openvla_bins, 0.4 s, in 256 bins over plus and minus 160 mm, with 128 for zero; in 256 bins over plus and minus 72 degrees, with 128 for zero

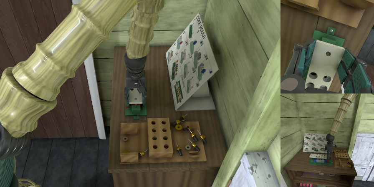R -20 17 1241, -1 66 75, -100 2 -3, 58. Base. Camera 1852, 0 -67 -74

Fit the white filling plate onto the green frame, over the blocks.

128 132 133 128 128 128 104 128 128 128
